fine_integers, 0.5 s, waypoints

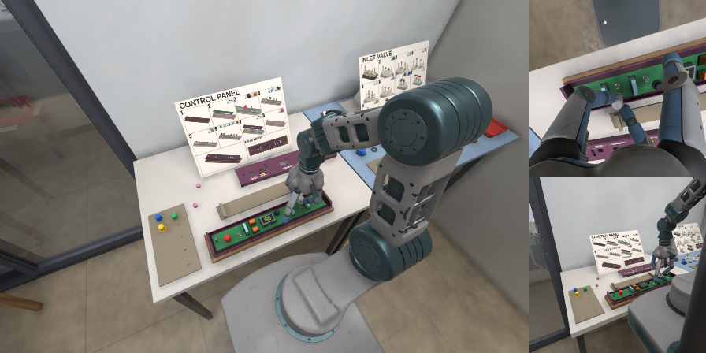R 351 -144 88, 0 1 -100, 85 52 0, 14, tips 0 -17 157, 101 0 155, 0 16 156, -98 0 155. Base. Head -23 52. Camera 9 134 755, 56 -24 -79, -39 -92 0
35054,-14355,8845,-15369,-27363,-106,1400,0,-1655,15666,10056,0,15479,0,1645,15647,-9770,0,15534,0,0,0,-3968,9152

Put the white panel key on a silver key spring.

34603,-14376,8389,-15416,-27374,-38,0,0,-968,15362,10038,0,15489,0,611,15104,-9760,0,15519,-7,-1,1,-3947,9152
